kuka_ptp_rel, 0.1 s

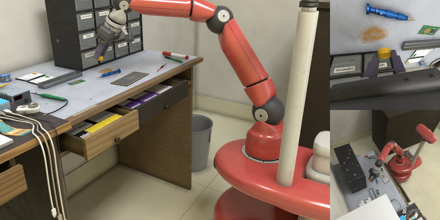R joints 9 30 55 65 -36 67 26, 653 241 788, 48 17 -86, -27 96 4, 31. Torso joints 159. Camera -253 1145 1099, 51 -76 -40, -83 -55 -2

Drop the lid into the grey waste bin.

PTP_REL {A1 5.17, A2 -1.37, A3 1.20, A4 2.14, A5 3.40, A6 -1.33, A7 -2.11}
GRIP(25.9)
